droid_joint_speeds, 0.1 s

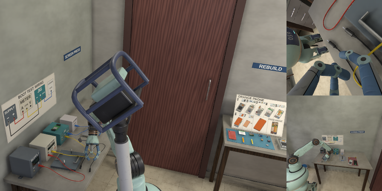R joints 50 52 83 20 79 10, 303 -296 856, -19 61 -77, 24 -73 -64, 29, tips 0 25 111, 18 11 146, -18 11 146. Torso joints 278. Base. Camera -250 989 2006, 17 -88 -43, -97 -22 8

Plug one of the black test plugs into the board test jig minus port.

[-0.06, -0.06, 0.22, 0.04, -0.17, -0.02, 0.80, 0.000, 0.000, 0.000, 0.000, 0.000, 0.000, 0.000, 0.000, 0.000, 0.000, 0.000, 0.000, 0.00]
